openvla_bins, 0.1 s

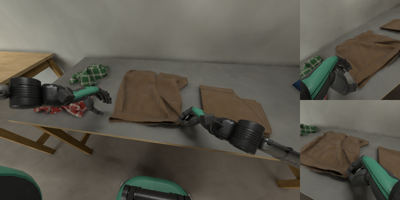R 139 99 445, -51 49 71, 13 -77 63, 0, tips 12 51 120, 22 55 126, 4 59 126, -12 50 121, -28 51 109. L -196 29 433, 29 64 71, -30 77 -57, 44, tips 15 -17 124, 21 -76 125, 4 -77 125, -13 -77 122, -28 -79 109. Base. Head 8 38. Camera 444, -2 -66 -75

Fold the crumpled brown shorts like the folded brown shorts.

128 128 128 128 128 128 0 128 128 128 128 128 128 128 128 128 128 128 128 128 128 128 128 129 129 128 128 128 117 128 128 128 128 128 128 128 128 128 128 128 128 128 128 128 128 128 128 128 128
